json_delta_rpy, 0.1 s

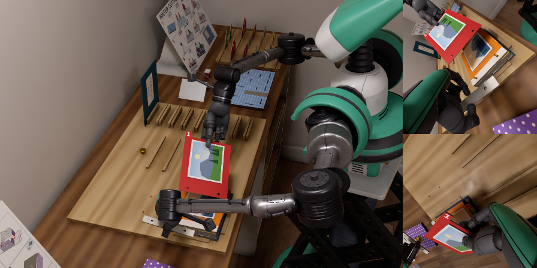R 390 227 979, -37 87 -33, 35 -20 -92, 0, tips 14 38 124, 24 53 126, 6 54 125, -10 43 56, -22 42 51. L 346 507 908, 29 8 -95, -26 97 0, 9, tips 18 -30 107, 18 -63 108, 7 -45 62, -10 -42 56, -22 -42 51. Base. Camera -207 1284 1923, 41 -69 -60, -86 -51 0

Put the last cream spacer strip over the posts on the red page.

{"right": {"position": {"x": -5.1, "y": 8.2, "z": -7.0}, "rotation": {"roll": 0.6, "pitch": 2.8, "yaw": -2.0}}, "left": {"grip": 0.00}}
